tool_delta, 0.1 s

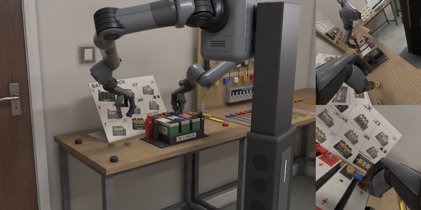R 103 416 1763, 1 100 -1, -61 1 79, 13, tips 13 32 123, 25 62 125, 6 62 124, -13 56 121. L -145 382 1532, 0 100 0, -80 0 -60, 25, tips 16 -26 124, 25 -68 124, 6 -67 124, -13 -40 67. Base. Camera 538, 0 22 98, 100 0 0

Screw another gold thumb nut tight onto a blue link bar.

R498501500499500530487t509531487i498480492m500489496r500500500 L500500500500500500501t501501500i500500500m500500500r500500500 B500500500
